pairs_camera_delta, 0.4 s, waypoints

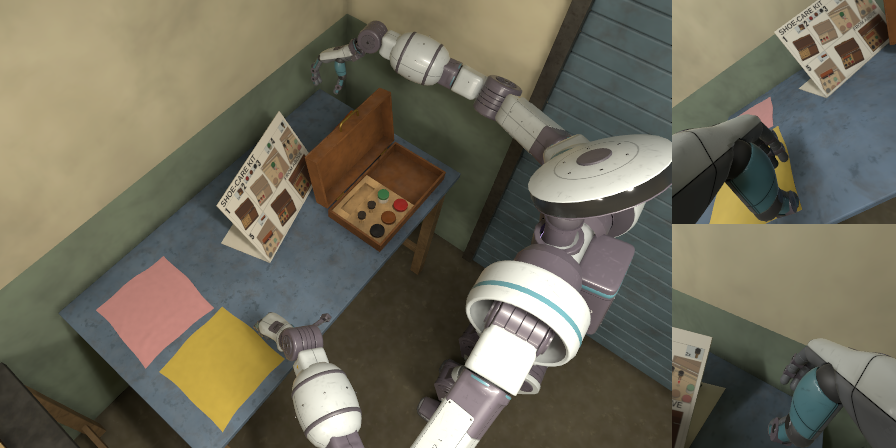R -32 -495 1882, -19 69 70, -85 -48 24, 58, tips 21 19 153, 30 97 155, 6 97 154. L -164 336 1558, 0 51 86, 80 51 -31, 50, tips 21 -23 153, 30 -93 155, 5 -93 155. Base. Camera 1608, 0 -52 -85

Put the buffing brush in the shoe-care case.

R: position x=+77 y=+0 z=+144 rotation rx=-6.3 ry=+4.7 rz=-0.9 grip=+1 thumb thumb_x=+0 thumb_y=+0 thumb_z=+0 index index_x=+0 index_y=+0 index_z=+0 middle middle_x=+0 middle_y=+0 middle_z=+0 | L: position x=+0 y=+0 z=+0 grip=+1 thumb thumb_x=+0 thumb_y=+0 thumb_z=+0 index index_x=+0 index_y=+0 index_z=+0 middle middle_x=+0 middle_y=+0 middle_z=+0 | base forward=+0 left=+0 turn_left=+0.0
